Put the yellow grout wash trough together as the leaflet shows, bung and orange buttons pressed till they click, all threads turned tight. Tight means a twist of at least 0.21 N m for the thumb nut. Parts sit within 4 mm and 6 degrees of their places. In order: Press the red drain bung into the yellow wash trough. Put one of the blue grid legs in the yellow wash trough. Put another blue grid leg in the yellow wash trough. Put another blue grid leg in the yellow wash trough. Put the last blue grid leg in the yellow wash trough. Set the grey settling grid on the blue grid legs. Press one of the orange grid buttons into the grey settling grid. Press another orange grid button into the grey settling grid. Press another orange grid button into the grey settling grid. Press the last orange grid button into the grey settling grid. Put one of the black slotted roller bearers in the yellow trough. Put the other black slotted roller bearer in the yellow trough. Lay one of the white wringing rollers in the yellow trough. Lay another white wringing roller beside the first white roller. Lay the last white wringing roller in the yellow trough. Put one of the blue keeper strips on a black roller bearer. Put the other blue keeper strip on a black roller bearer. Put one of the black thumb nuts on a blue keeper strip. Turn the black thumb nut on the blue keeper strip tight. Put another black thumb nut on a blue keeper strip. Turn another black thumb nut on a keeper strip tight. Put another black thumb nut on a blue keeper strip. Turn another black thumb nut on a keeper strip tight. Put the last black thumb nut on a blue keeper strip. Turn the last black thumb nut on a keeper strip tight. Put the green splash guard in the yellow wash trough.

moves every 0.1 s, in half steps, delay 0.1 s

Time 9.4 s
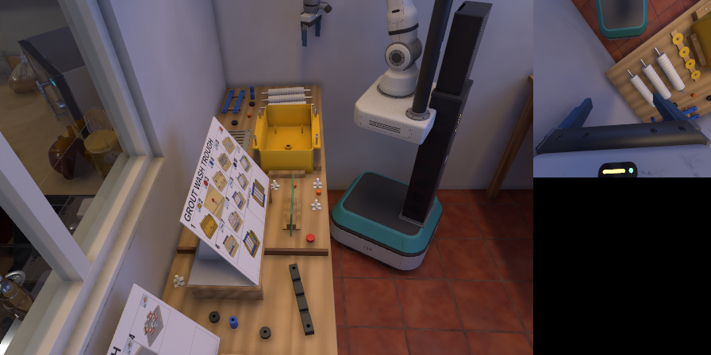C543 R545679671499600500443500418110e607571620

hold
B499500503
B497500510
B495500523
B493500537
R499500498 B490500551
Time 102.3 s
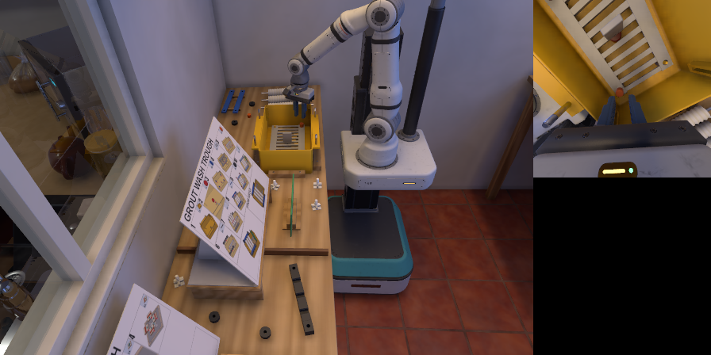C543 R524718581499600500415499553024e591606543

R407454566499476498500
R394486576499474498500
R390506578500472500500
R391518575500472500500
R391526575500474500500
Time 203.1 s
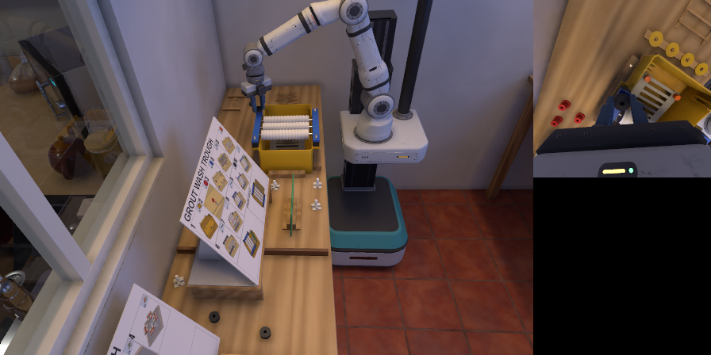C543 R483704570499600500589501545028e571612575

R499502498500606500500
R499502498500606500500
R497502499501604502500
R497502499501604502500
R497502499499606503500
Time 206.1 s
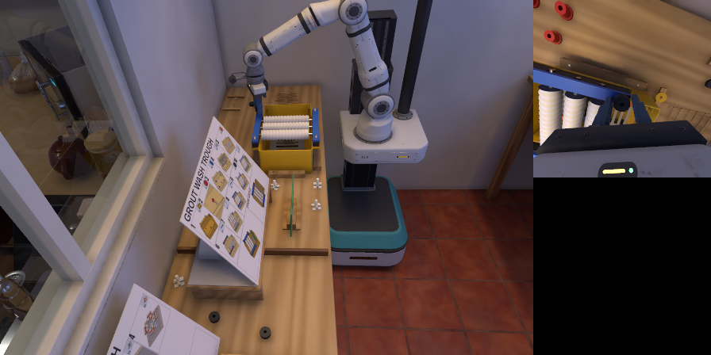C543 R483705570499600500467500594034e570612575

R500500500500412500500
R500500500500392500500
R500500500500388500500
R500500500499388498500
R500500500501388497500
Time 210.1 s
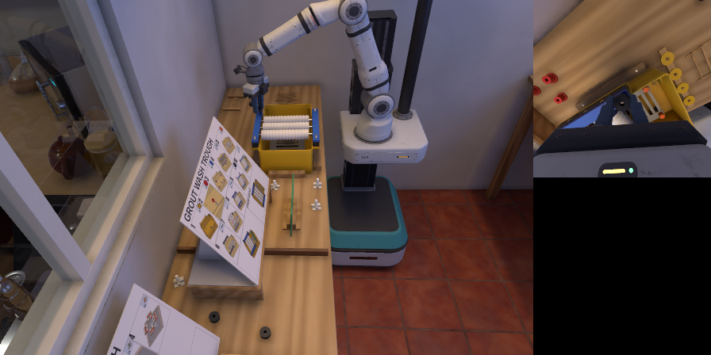C543 R483705570499600500553500585028e570612575

R499500498501612502500
R499500498501612502500
R499500498501612502500
R499500498499614503500
R498500497499614503500
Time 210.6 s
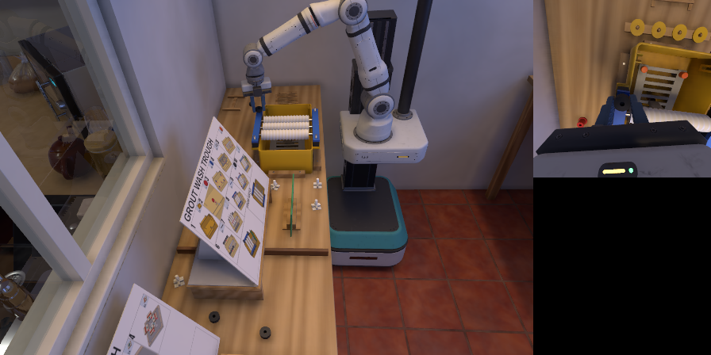C543 R483705570500600500600500496028e570612575

R496500498499614503500
R496500498501612502500
R496500498501612502500
R496500498502614503500
R496500498502614503500
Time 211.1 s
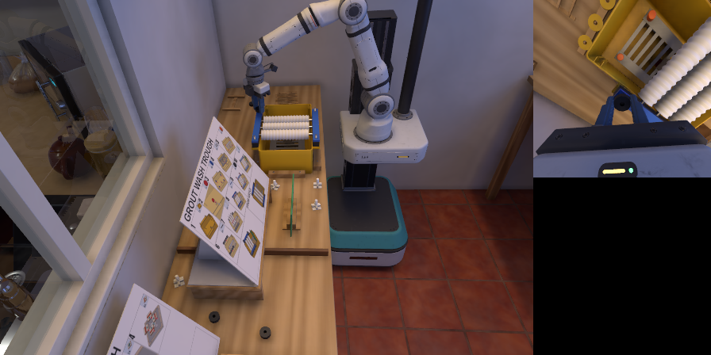C543 R484705570500600500556500417028e570612575

R496500500502614503500
R496500500501614502500
R496498500501612502500
R496498500501612502500
R496498500501614502500
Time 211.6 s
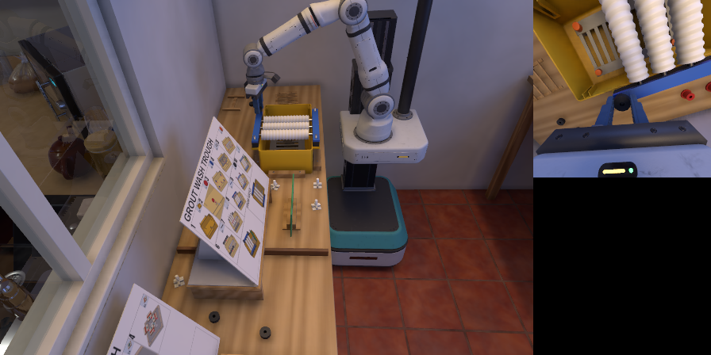C543 R484705570500600500457500410028e570612575

R496498500501614502500
R497498502501614502500
R497498502501614502500
R497498502501612502500
R498498501503612501500
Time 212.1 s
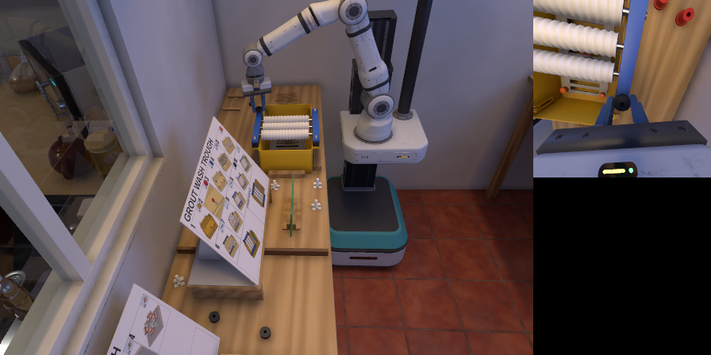C543 R483705569500600499400500492028e570612575

R498498501503614501500
R498498501501614502500
R498498501501612502500
R498498501501604502500
R498498501501566502500
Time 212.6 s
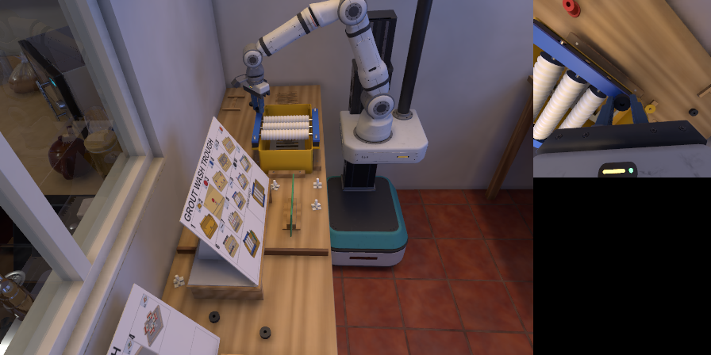C543 R483705570500600499443500582028e570612575

R500498500503524501510
R500498500503504501507
hold
hold
R500500500501492502500
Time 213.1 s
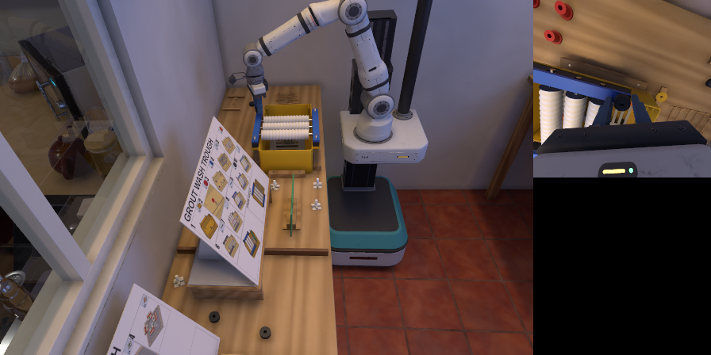C543 R483705570499600500470500595035e570612575

R500500500500452500500
R500500500500412500500
R500500500500392500500
R501500502502388499500
R500500500501388497500
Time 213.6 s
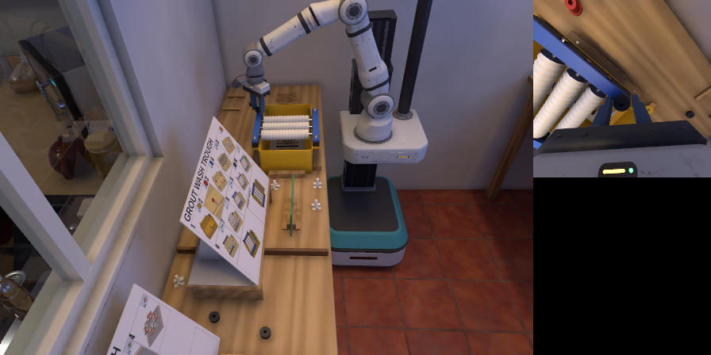C543 R483705570499600500425499566035e571612575

R500500500499388498500
R500500500500388500500
R500498500500388500500
R500500500501388497500
R500500500501390497500
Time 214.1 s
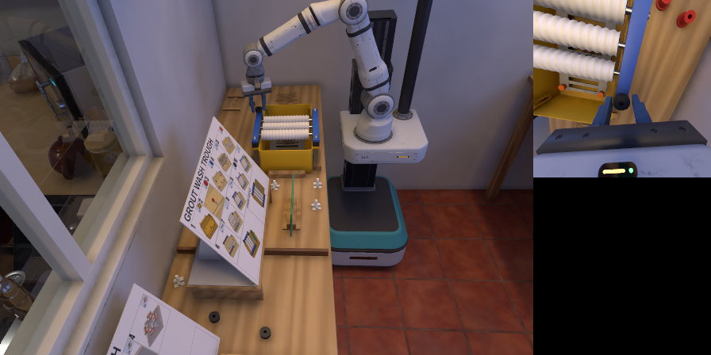C543 R483705570499600500405499468035e570612575

R500500500500388500500
R500500500500388500500
R500500500500388500500
R500500500499388498500
R500500500501388497500
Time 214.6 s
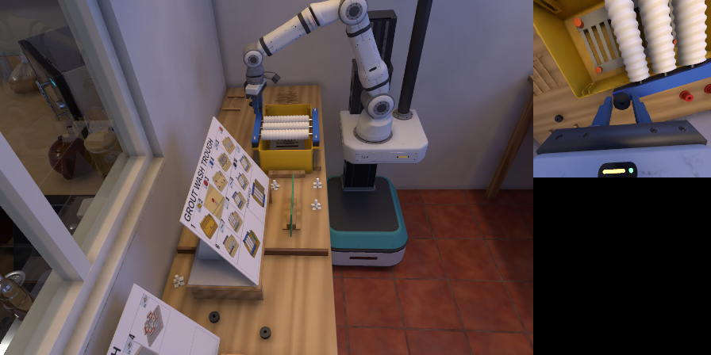C543 R483705570499600500480500402035e570612575

R500500500502388499500
R500500500500388500500
R500498500500388500500
R500498500500390500500
R500500500500390500500
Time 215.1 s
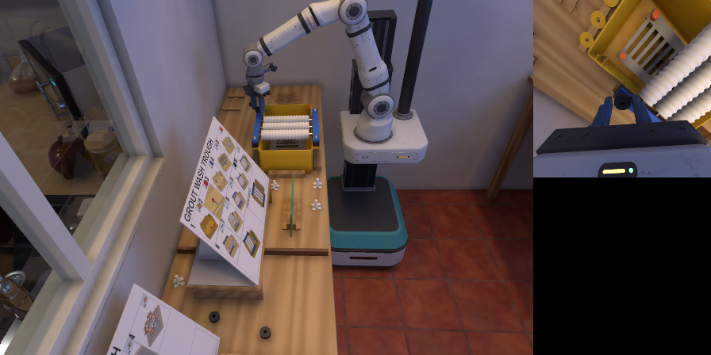C543 R483705570499600500574501433035e570612575

R501500502502388499500
R500500500502388499500
R501500497499388498500
R500500500499388498500
R501500502500388500500
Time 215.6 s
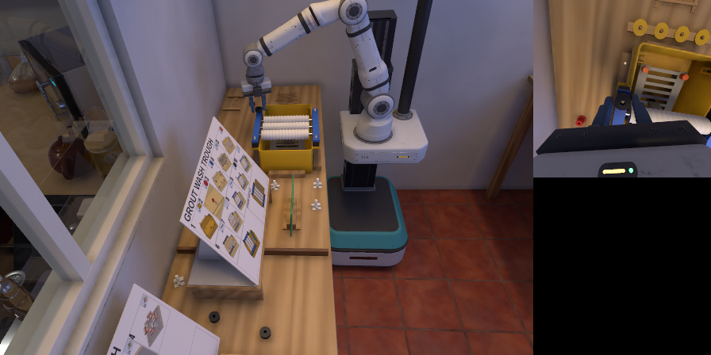C543 R483705570499600500592501540035e570612575

R500500500500396500500
R500500500500434500500
R500500500500476500500
R500500500
hold
